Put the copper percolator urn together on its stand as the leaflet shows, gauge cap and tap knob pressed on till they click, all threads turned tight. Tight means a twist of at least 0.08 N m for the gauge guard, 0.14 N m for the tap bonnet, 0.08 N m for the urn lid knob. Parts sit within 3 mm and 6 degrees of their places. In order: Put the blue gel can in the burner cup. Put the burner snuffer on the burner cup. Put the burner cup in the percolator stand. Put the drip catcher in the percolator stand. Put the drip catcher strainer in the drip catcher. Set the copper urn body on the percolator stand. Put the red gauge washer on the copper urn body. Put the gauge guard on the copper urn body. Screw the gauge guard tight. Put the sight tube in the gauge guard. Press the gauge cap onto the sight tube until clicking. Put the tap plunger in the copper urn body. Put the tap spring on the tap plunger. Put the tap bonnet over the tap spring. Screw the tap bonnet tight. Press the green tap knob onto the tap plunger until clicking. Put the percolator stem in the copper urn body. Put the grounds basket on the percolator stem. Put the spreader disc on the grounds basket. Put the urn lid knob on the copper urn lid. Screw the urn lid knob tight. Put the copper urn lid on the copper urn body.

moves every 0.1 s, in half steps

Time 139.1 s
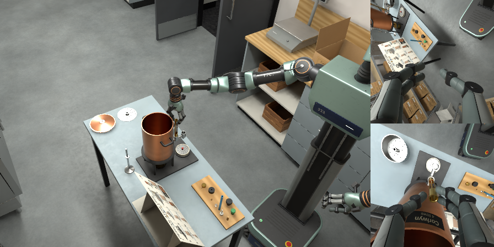C547 R494815551504600496586495449016t500482646i512514647m488516647e571754561 L652788408448582524579557478028t500523645i512478647m488478646e747783415

R504496501502546500500i500494499m500498499
R504496501502576498500t500501499i500498499m500498499
R504498499502584498500t500504498i500496498m500495498
R504498499502584498500t500508497i500494497m500492497
R502496500502570498500t500506498i500496498m500494498
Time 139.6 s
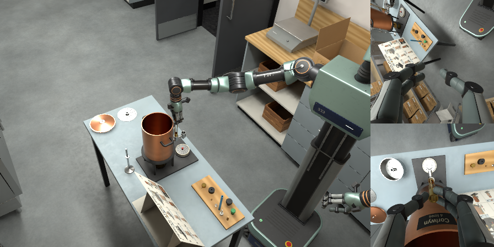C547 R494815551503600496542495409009t500486645i512510646m488513646e572755562 L652788408448582524579557478028t500523645i512478647m488478646e747783415

R502496500500514498500t500501500i500499500m500499500
R502496500498454502500t500498500i500501500m500502500
R502496500499424504500t500497500i500503500m500504500
R502496500499416504500t500496500i500504500m500505500
R504498499496418503500i500502500
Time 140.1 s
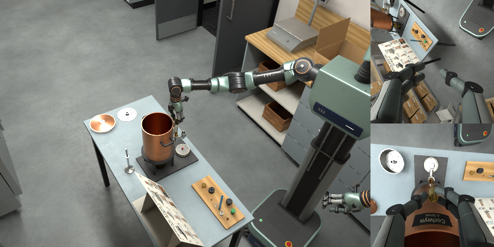C547 R493814551503600496570496428015t500483645i512513647m488516646e571754561 L652788408448582524579557478028t500523645i512478647m488478646e747783415

R504498501496432503500t500504500i500499500m500496500
R504498501500488500500i500499500m500495500
R504496501502546498500
R504496499504574497500t500501500m500495500
R504498501504582497500i500499500m500499500
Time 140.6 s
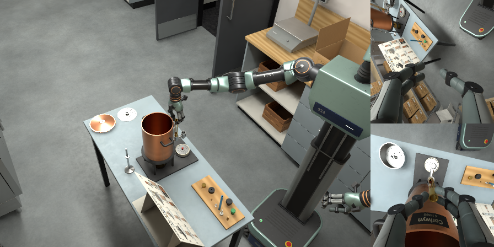C547 R493814551503600496567495426011t500485646i512513647m488514647e571754561 L652788408448582524579557478028t500523645i512478647m488478646e747783415

R504498499502582498500t500505498i500496498m500496498
R504496501502570498500
R504496501500512500500t500502500i500499500m500499500
R504496499498456502500t500498501i500502501m500501501
R504496499498426502500t500497500i500504500m500503500
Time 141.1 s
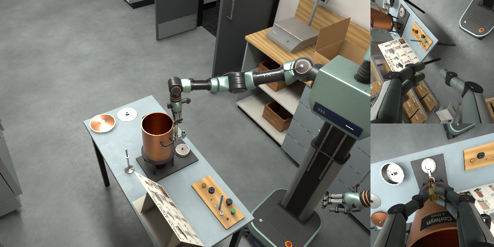C547 R494814551503600496545495411011t500485646i512513647m488513647e571754561 L652788408448582524579557478028t500523645i512478647m488478646e747783415

R504498499498418502500t500496500i500504500m500504500
R504498499496416503500
R504496501497430505500t500506500i500495500m500495500
R504496501500488502500t500506500i500495500m500494500
R504498501502546498500t500507500i500494500
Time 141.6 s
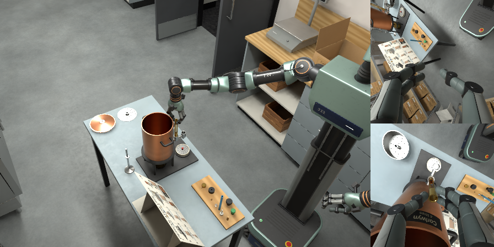C547 R494814551503600496585496448012t500485646i512513647m488514647e572755561 L652788408448582524579557478028t500523645i512478647m488478646e747783415

R504498499501576496500t500501499i500494500m500499499
R504498499504584497500t500503499i500499500m500497499
R504498499504584497500t500507497i500497499m500494498
R502498502502568498500
R502498502500514500500t500502500i500499500m500499500
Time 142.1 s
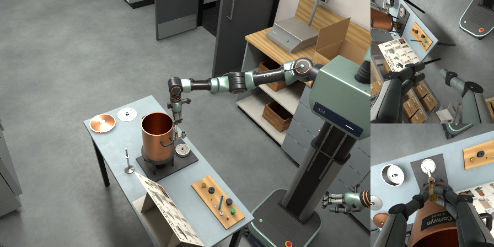C547 R494815551503600496535495407009t500486646i512511647m488513647e571754561 L652788408448582524579557478028t500523645i512478647m488478646e747783415

R502496500498454502500t500498500i500501500m500502500
R502498500496424503500t500497500i500502500m500503500
R504498499497418505500t500496500i500503500m500504500
R504498501499418504500t500495500i500504500m500505500
R504498501498424502500t500497500i500505500m500502500
